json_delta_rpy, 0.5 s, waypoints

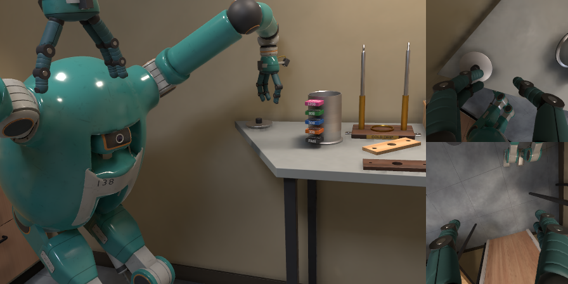R 402 -250 315, 0 0 -100, 0 100 0, 126, tips 0 -75 146, 12 74 147, -12 74 147. L 281 589 113, 0 0 -100, 87 -50 0, 51, tips 0 37 145, 12 -31 146, -12 -31 146. Base. Camera 969 -656 382, -58 76 -28, 80 59 -8

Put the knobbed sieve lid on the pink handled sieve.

{"right": {"position": {"x": 0.0, "y": 0.3, "z": 0.2}}, "left": {"position": {"x": -61.7, "y": 17.6, "z": -55.0}, "rotation": {"roll": 0.0, "pitch": 0.0, "yaw": -0.5}, "grip": 0.44, "thumb": {"thumb_x": 0.0, "thumb_y": 0.1, "thumb_z": 0.9}, "index": {"index_x": 0.0, "index_y": -4.5, "index_z": 1.0}, "middle": {"middle_x": 0.0, "middle_y": -4.5, "middle_z": 1.0}}}
